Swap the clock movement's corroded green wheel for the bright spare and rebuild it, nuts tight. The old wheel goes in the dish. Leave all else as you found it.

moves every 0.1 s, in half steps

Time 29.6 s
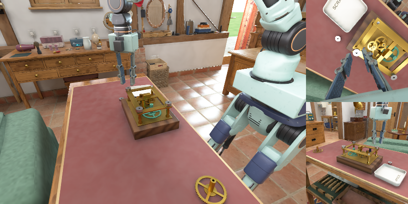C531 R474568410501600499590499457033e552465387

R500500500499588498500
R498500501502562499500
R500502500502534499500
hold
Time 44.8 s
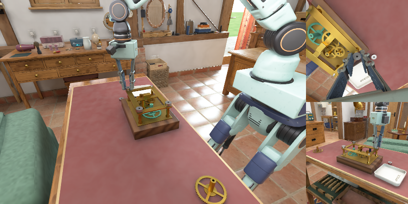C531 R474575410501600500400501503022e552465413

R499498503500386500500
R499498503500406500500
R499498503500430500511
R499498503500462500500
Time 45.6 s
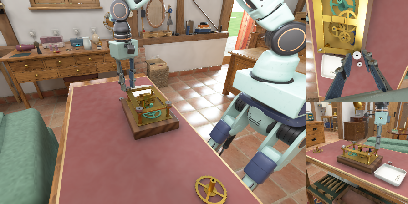C531 R474575411501600501425501434033e552466419

R501500497500596500500
R501500497498616501500
R500500500500618500500
R500498500500618500500
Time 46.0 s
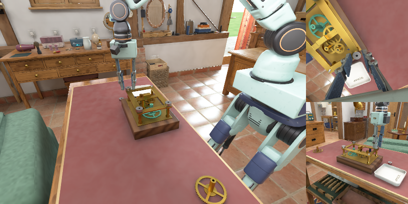C531 R474575411501600500400501508033e552465413

R499500498500616500500
R500500500500618500500
R499500503500618500500
R500500500500618500500
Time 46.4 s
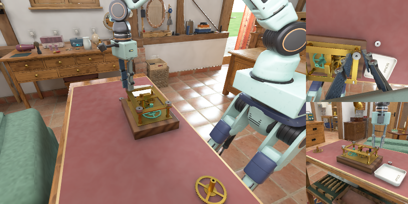C531 R474575411501600500443501582033e552464406

R500500500500618500500
R500500500502616499500
R500500500502618499500
R500500500500618500500
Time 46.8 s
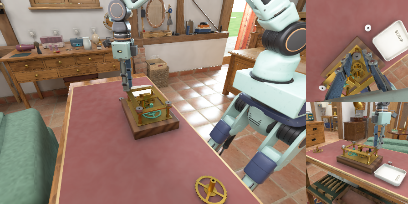C531 R474575411501600500529499596033e551464399

R500500500500618500500
R501502502500620500500
R500502500500618500500
R500500500500618500500
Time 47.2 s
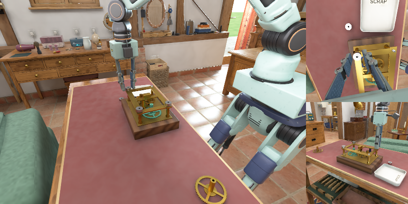C531 R474575411501600500593499537033e550466393

R500500500500618500500
R500500500502616499500
R500500500502612499500
R500500500500592500500
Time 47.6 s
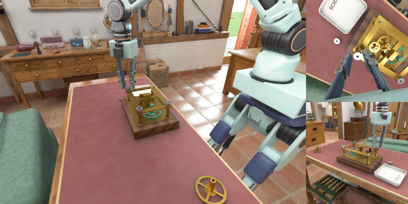C531 R474574411501600500588499452033e549468386

R501502502500564500481
R500500500500538500500
R500500500500518500500
hold
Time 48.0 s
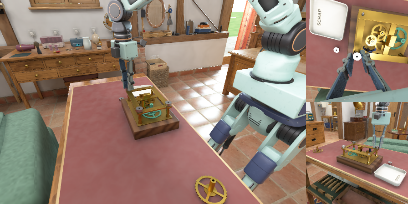C531 R474575411501600500568499427023e549469383

hold
hold
hold
R496498502501454502500
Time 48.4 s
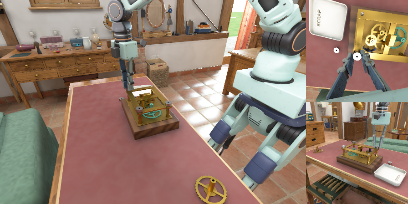C531 R474575411501600500570499428022e549469383

R496498502501408502500
R498498501500392500500
R499498503500390500500
R499498503498390501500
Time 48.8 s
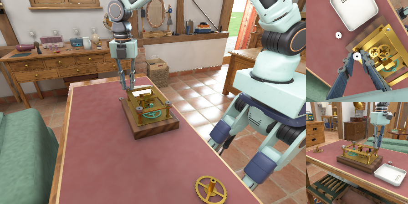C531 R474575411501600500600499501022e550467389

R499498503498390501500
R498498501500392500500
R498498501500392500500
R499498503500390500500
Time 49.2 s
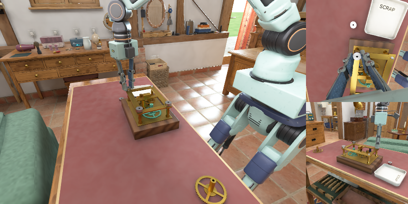C531 R474575411501600500568499574022e551465395

R501498502500390500500
R501498502500392500500
R501498502500392500500
R501498502500392500500
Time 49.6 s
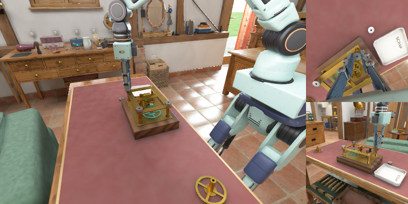C531 R474575410501600500492500600022e551464401

R501498502500392500500
R499498503500392500500
R499498503500392500500
R499498503500392500500
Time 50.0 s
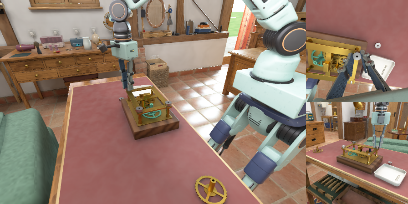C531 R474575410501600500422500562022e552464408

R499498503500392500500
R499498503500392500500
R499498503500392500500
R499498503502392499500
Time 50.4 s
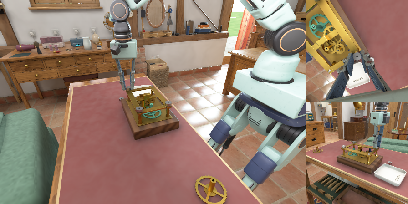C531 R474575410501600500401501485022e552464414

R499498503502392499500
R499498503500392500500
R499498503500392500500
R499496503500390500500
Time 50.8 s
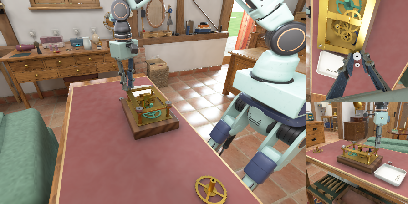C531 R474574410501600500443501418022e553466420

R499494503500392500500
R499498503500432500500
R498500501500476500500
R498500501
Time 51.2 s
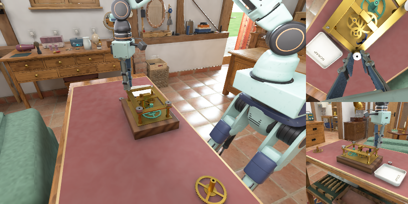C531 R474574410501600500482500402022e553467424

hold
R498498501
R498490501
R498480496500504500500
R494480483500518500500
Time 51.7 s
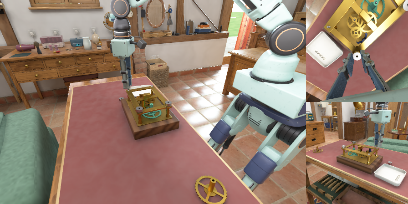C531 R474572410501600500481500402022e553466424

R489486461500538500500
R479494430502568499500
R473498407500594500500
R468500396500606500500
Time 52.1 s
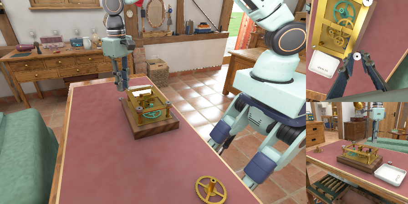C531 R471570400501600500446501416022e550468414

R469500398500610500500
R474500415501610502500
R481502438499610503500
R490510469499608503500
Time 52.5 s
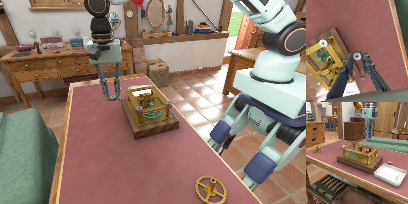C531 R464570378501600501400501493022e545472398

R497524488498608501500
R499546498498608501500
R500568500500606500500
R500582500500596500500
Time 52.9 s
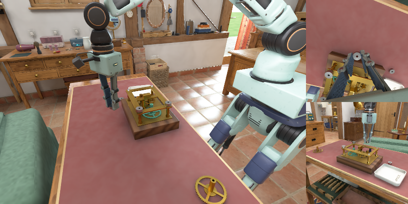C531 R464580377501600500426500567022e543475392

R500586500500582500500
R500578500500548500500
R500566500500518500500
R500542500
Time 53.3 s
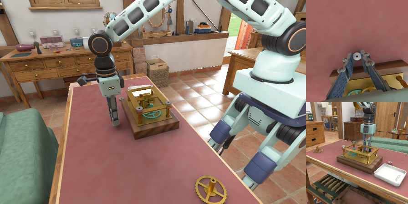C531 R464597377501600500458500591022e539483389

R498520501
R500506500
hold
hold
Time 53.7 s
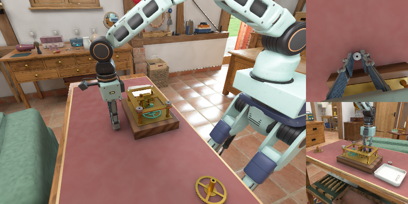C531 R464599377501600500458500591022e538484389

R500500500500500500511
hold
hold
hold
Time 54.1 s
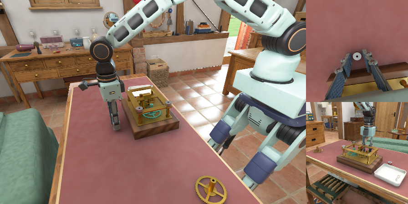C531 R464599377501600500458500591033e538484389

R500496500
R500486500
R500464500500502500500
R503438501500508500500
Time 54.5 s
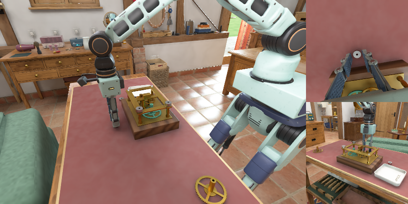C531 R464594377501600500459500591033e539482389

R512420501500534500500
R529410500500572500500
R559412499500600500500
R590420500499610498500
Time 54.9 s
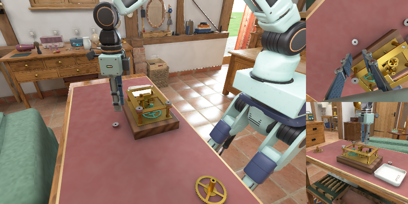C531 R473575377500600500516500599033e549468386

R611440502499616498500
R620468502501616497500
R622490502501614497500
R622500503501616497500
